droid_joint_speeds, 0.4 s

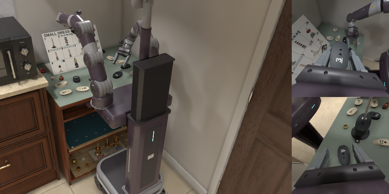R joints 15 42 14 80 -146 -86 -148, 435 -161 895, -37 68 -63, 88 47 -1, 74. L joints 2 28 -5 80 -127 -76 -97, 530 31 1130, 13 -78 -62, -99 -14 -2, 57. Torso joints 600. Base. Camera -1082 803 1884, 63 -52 -58, -59 -80 7

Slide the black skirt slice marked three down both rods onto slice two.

[-0.01, 0.09, 0.04, -0.03, -0.01, 0.07, -0.06, 0.21, 0.13, 0.09, -0.04, -0.16, -0.10, -0.40, -0.17, 0.50, 0.000, 0.000, 0.000, 0.000]
